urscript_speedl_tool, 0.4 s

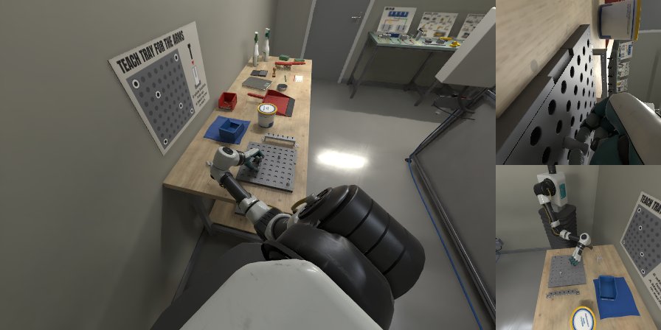R 62 613 498, 70 69 -16, 25 -2 97, 2, tips 18 34 107, 18 57 108, 7 44 68, -10 42 60, -22 40 54. Base. Head -43 50. Camera 1542, 0 77 64, 100 0 0

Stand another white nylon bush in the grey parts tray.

speedl(in_tool([0.009, 0.000, -0.005, -0.01, -0.07, 0.01]), a=5)
rq_move(255)
set_thumb([0.000, 0.000, 0.000])
set_index([0.000, 0.000, 0.000])
set_middle([0.000, 0.000, 0.000])
set_ring([0.000, 0.000, 0.000])
set_little([0.000, 0.000, 0.000])
set_base([0.000, 0.000, 0.000])
set_head([0.00, 0.00])
